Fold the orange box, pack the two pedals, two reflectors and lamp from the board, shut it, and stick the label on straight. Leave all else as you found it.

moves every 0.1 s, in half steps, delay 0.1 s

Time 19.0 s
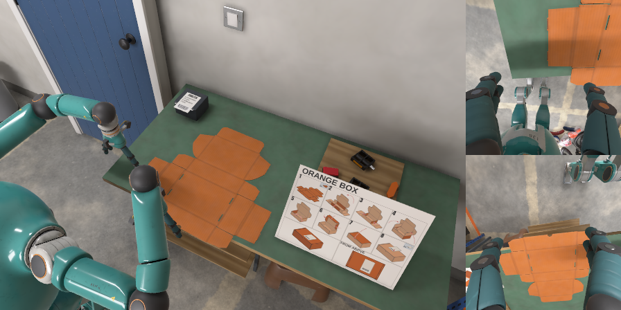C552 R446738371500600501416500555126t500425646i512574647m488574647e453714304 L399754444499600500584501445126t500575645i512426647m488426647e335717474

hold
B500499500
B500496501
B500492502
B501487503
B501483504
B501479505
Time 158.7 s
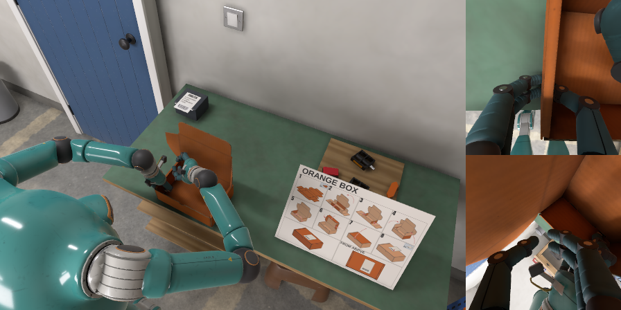C552 R449760445446547570485577438013t500484646i512515646m488515647e507735335 L435784429512598515587497452003t500513643i512492645m488492644e355731435

R478520513
R495522503
R498522500 Lt500481491i500519490
R500524500
R500526502i500505502
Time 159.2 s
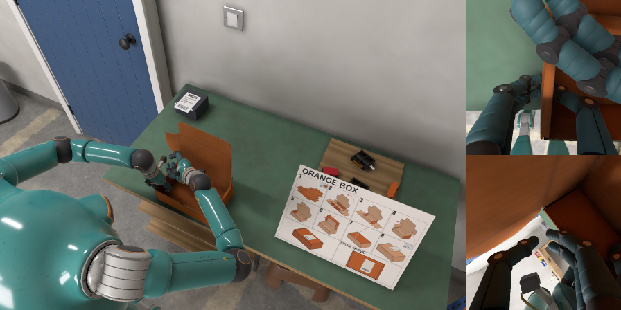C552 R445764448445541573485581443011t500484646i512509645m488515647e504738336 L435784429512598515587497452003t500513643i512492645m488492644e355731435

R500522502i500509503
R502520502i500511504
Ri500514505
Ri500516505m500504501
Ri500518506m500505501
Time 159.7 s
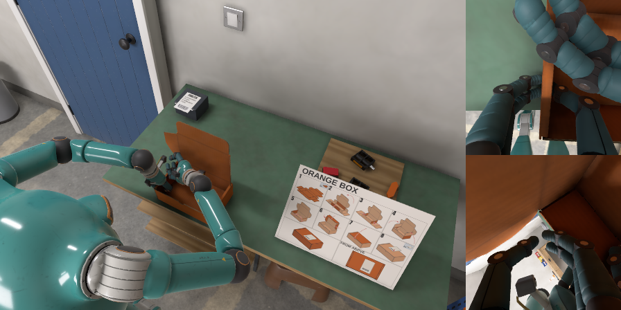C552 R445765448445541573485581443007t500484646i512506643m488512646e504738336 L435784429512598515587497452003t500513643i512492645m488492644e355731435

Ri500520506m500506502
Ri500522507m500507502 Lt500486493i500515492m500511496
R500514502i500523507 Lt500495498i500505498m500504499
R502508502i500525507 Lt500501500i500499500m500499500
R501504504498502500500i500525506m500506501 Lt500502500i500498500m500498500
R504502499494504499500i500525505 Lt500503500i500497500m500497500
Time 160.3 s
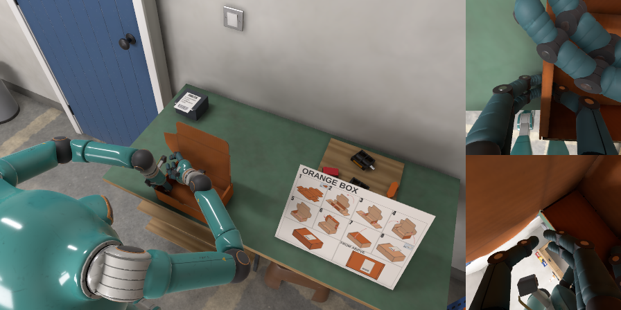C552 R445764448445541573485581443012t500484646i512510646m488517647e504738336 L435784429512598515587497452006t500514643i512491646m488491644e355731435

R523500473469510500500i500524504m500499500 Lt500504500i500496500m500496500
R546500446441516500500m500497499 Lt500513501i500485500m500487501
R562514432424524497500i500515502m500496499 Lt500514502i500486501m500487502
R564528434417530492500i500492498 Lt500508502m500489502
R566550444414534481500i500484497 Lt500502501
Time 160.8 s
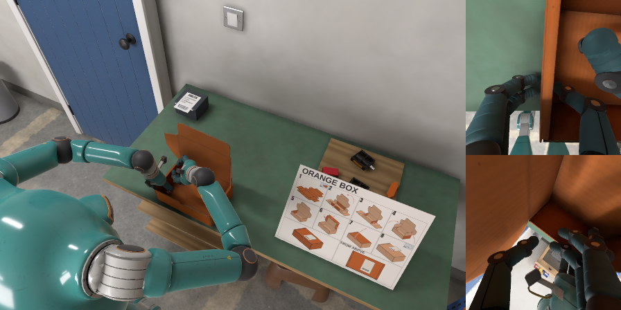C552 R455766437455570556475550417023t500484646i512533650m488516647e511728337 L435784429512598515587497452032t500527645i512478646m488478646e355731435

R570560453416536470500i500484497
R569564459419536463500 Li500499500
R566562462423534465500i500495499 L500502500498502500500i500499500m500499500
R544546475451522477500 L505498503491502506500
R520532490480510490500 L507494507482502510500
